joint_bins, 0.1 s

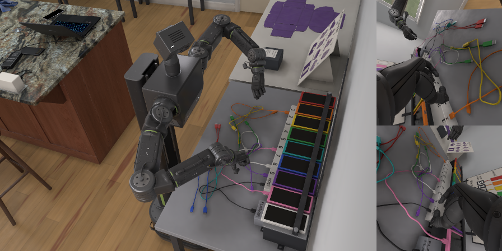R joints 59 78 -61 131 89 -53 -34, 418 -209 150, 29 -6 -96, 21 98 0, 10, tips 14 23 90, 15 55 90, 5 37 62, -8 34 55, -18 33 50. L joints 78 94 -86 134 107 -48 -66, 368 256 139, 35 0 -94, 0 100 0, 16, tips 14 -19 91, 14 -59 92, 5 -37 62, -8 -34 55, -18 -33 50. Torso joints 742. Base. Camera 712 -1091 1370, -35 61 -71, 91 39 -11

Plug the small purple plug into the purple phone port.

127 121 127 129 105 119 171 36 128 125 129 127 130 129 128 128 128 128 128 128 128 128 128 128 128 128 128 128 128 128 50 128 128 128 128 128 128 128 128 128 128 128 128 128 128 128 128 128 128 128
